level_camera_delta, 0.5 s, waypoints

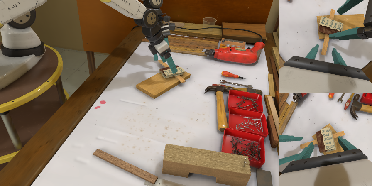R 136 553 984, 43 89 15, 33 0 -95, 98. L 110 568 1090, 18 91 -38, -91 0 -42, 55. Camera 622, 0 59 81, 100 0 0

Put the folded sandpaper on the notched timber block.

R500530500 L501529500500501501460
